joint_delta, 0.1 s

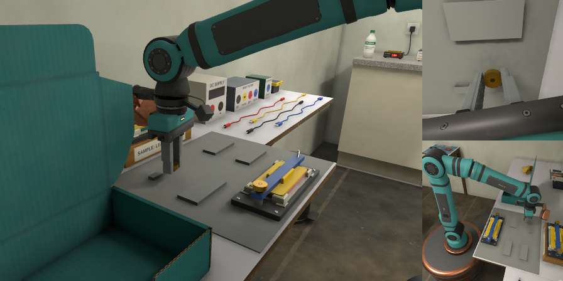R joints 9 -2 114 0 68 1, 608 -89 846, 0 0 -100, 17 98 0, 26. Camera 386 539 1160, 20 -91 -36, -97 -23 3

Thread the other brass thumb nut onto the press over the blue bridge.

R518470490500541358489
